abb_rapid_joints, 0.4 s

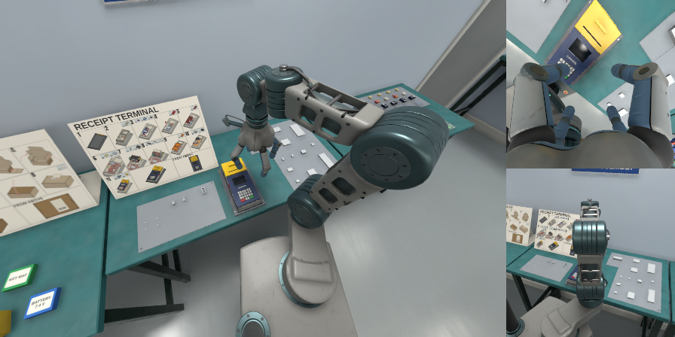R joints 9 -50 -21 121 -1 80 112, 396 124 164, -1 0 -100, 33 -94 0, 101, tips 0 -60 158, 60 0 157, 0 60 158, -60 0 158. Torso joints 476. Base. Camera 13 159 636, 59 -4 -81, -6 -100 0
MoveAbsJ [9.0,-49.7,-20.5,121.1,-0.6,79.9,112.2], vmax, fine, tool0;
g_MoveTo 100.9;
Set_thumb [0.0,-60.2,157.9];
Set_index [59.6,0.0,157.4];
Set_middle [0.0,59.8,157.7];
Set_ring [-59.5,0.0,158.0];
Set_torso [476.1];
Set_base [0.0,0.0,0.0];

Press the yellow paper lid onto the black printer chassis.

MoveAbsJ [13.5,-52.1,-32.0,125.3,-1.3,86.7,110.8], vmax, fine, tool0;
g_MoveTo 120.1;
Set_thumb [0.0,-69.8,157.9];
Set_index [69.6,0.0,157.4];
Set_middle [0.0,69.7,157.7];
Set_ring [-69.5,0.0,158.0];
